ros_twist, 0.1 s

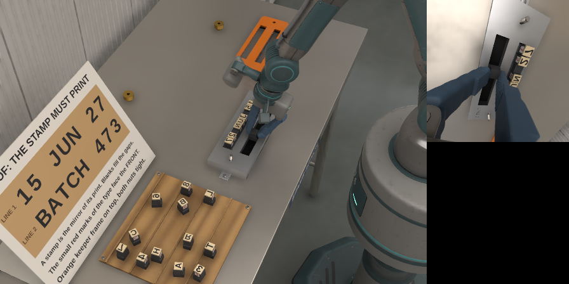R 440 -79 46, 21 -8 -98, 92 -32 22, 17. Base. Camera 446 913 1129, 6 -65 -76, -100 -10 0

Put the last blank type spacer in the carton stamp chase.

twist: {linear: {x: -0.002, y: 0.002, z: -0.018}, angular: {x: 0.00, y: 0.00, z: 0.00}}
gripper: {position: 0.012}
cmd_vel: {linear: {x: 0.000, y: 0.000}, angular: {z: 0.00}}
